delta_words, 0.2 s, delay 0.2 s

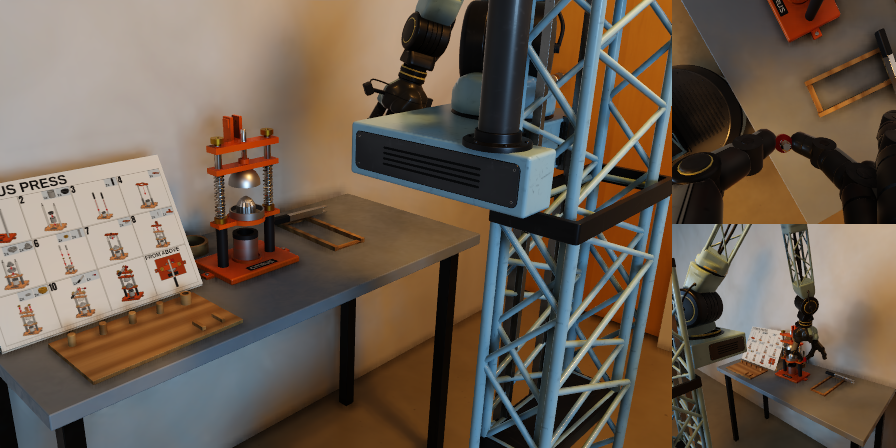R 117 374 1504, -28 96 0, -24 -7 97, 12, tips 0 -20 175, 30 103 173, 0 16 177, -30 95 176. Base. Camera 629, 0 34 94, 100 -1 0

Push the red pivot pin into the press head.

R left 33 up 23 away 2 tipaway 2 ccw 4 tipright 8 close 12t500512496i500505496m500482493r500500500 B500500500
